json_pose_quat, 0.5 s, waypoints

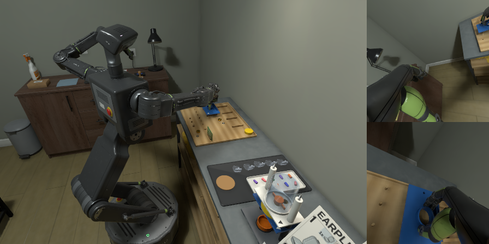R 680 -10 57, 0 0 -100, 79 62 0, 38, tips 16 20 124, 24 74 126, 6 73 125, -10 43 56, -22 42 51. L 314 484 384, 0 0 -100, -100 0 0, 96, tips 15 12 123, 21 -106 124, 4 -106 125, -13 -107 122, -28 -104 102. Base. Camera -376 -891 815, 56 62 -55, 73 -68 -3
{"right": {"position": [0.680, -0.010, 0.057], "rotation": [0.002, 0.437, 0.899, -0.001], "gripper": 0.038, "thumb": [0.016, 0.020, 0.124], "index": [0.024, 0.074, 0.126], "middle": [0.006, 0.073, 0.125], "ring": [-0.010, 0.043, 0.056], "little": [-0.022, 0.042, 0.051]}, "left": {"position": [0.314, 0.484, 0.384], "rotation": [0.001, 0.707, -0.707, 0.000], "gripper": 0.096, "thumb": [0.015, 0.012, 0.123], "index": [0.021, -0.106, 0.124], "middle": [0.004, -0.106, 0.125], "ring": [-0.013, -0.107, 0.122], "little": [-0.028, -0.104, 0.102]}, "base": [0.000, 0.000, 0.000]}

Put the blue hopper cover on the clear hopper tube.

{"right": {"position": [0.643, -0.060, 0.105], "rotation": [0.001, 0.437, 0.899, -0.001], "gripper": 0.024, "thumb": [0.017, 0.041, 0.119], "index": [0.023, 0.063, 0.124], "middle": [0.006, 0.064, 0.123], "little": [-0.021, 0.042, 0.051]}}
